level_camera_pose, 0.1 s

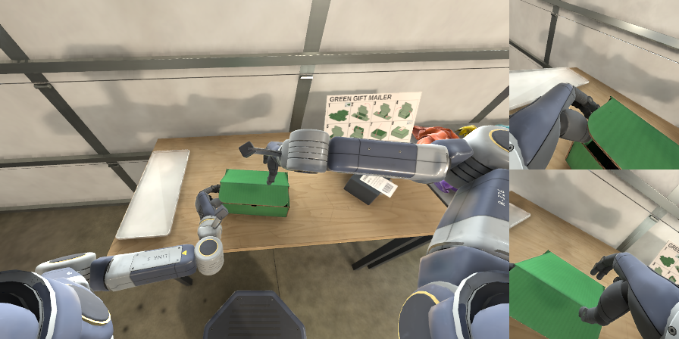R 43 405 349, -16 99 6, -1 -7 100, 61, tips 15 9 124, 23 85 125, 6 84 125, -10 40 66, -22 39 59. L -118 521 354, 39 45 80, 84 19 -51, 2, tips 17 -37 125, 26 -57 127, 6 -50 125, -10 -42 59, -22 -41 53. Base. Head 0 49. Camera 1401, 0 75 66, 100 0 0
R511601337484599506499493600061t500500500i500500500m500500500r500500500l500500500 L470630338539545580584519449002t500500500i500500500m500500500r500500500l500500500 B500500500 E500500

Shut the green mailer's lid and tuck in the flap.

R504602338485599502484495599060m499500499l500500499 L471630338539546580583519448000t500492498i497508497m500501500r500500499l500500499
